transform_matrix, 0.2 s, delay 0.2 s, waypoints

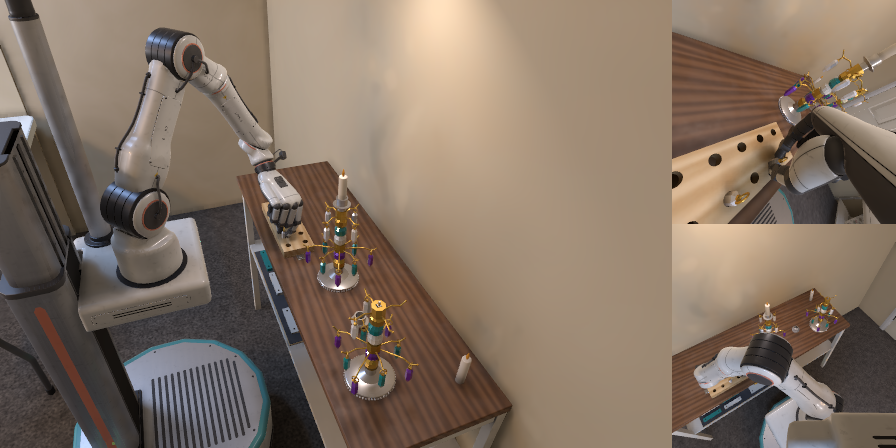R 440 154 55, -19 -16 -97, 50 -87 4, 0, tips 29 51 176, 30 83 178, 7 57 91, -14 54 84, -30 53 77. Base. Camera 170 -952 945, 30 74 -60, 93 -36 3
matrix: 0.845 0.499 -0.191 0.440 0.476 -0.866 -0.155 0.154 -0.243 0.040 -0.969 0.055; gripper: 0.000; thumb: 0.029 0.051 0.176; index: 0.030 0.083 0.178; middle: 0.007 0.057 0.091; ring: -0.014 0.054 0.084; little: -0.030 0.053 0.077
base: 0.000 0.000 0.000

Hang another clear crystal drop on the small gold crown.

matrix: 0.850 0.492 -0.188 0.440 0.468 -0.869 -0.159 0.154 -0.242 0.047 -0.969 0.063; thumb: 0.029 0.055 0.175; index: 0.030 0.079 0.177; middle: 0.008 0.057 0.091; ring: -0.014 0.054 0.083; little: -0.029 0.053 0.078
base: 0.000 0.000 -0.001
